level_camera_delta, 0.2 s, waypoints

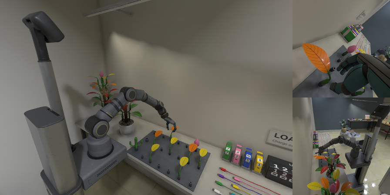R 185 612 941, -1 100 0, 83 0 -56, 30, tips 13 18 105, 20 61 106, 6 61 105. Base. Camera 715, -1 34 94, 100 2 0

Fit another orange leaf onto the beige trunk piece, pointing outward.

R502526497501507499501t500500500i500500500m500500500 B500500500
